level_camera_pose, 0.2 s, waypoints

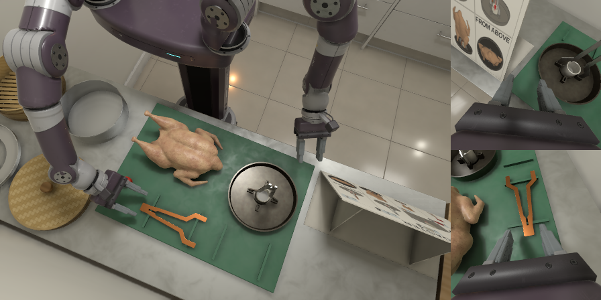R -247 830 120, 62 74 -27, -39 0 -92, 56. L 275 787 253, 6 71 -70, -100 0 -9, 50. Base. Camera 891, 2 94 33, 100 -2 0
R438708280562574473461500408056 L569697313506571430400500491050 B500500500

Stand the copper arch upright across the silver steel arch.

R440712279562574473461499408056
